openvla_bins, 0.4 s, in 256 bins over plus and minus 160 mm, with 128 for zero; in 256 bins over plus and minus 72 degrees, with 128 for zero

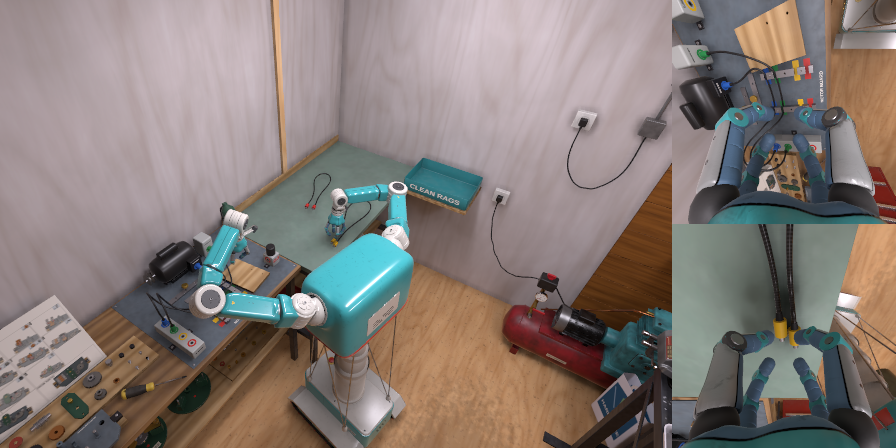R -7 48 1939, -10 80 59, 22 59 -77, 35, tips 0 -24 124, 24 0 123, 0 25 124, -24 0 123. L -391 122 1480, -22 62 75, 97 14 17, 34, tips 0 24 123, 24 0 123, 0 -24 123, -24 0 123. Base. Camera 2226, 4 -76 -65

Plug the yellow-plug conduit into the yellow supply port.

127 128 126 128 128 128 69 128 128 128 128 128 128 128 128 128 128 128 128 128 128 128 128 128 128 69 128 128 128 128 128 128 128 128 128 128 128 128 128 128 128
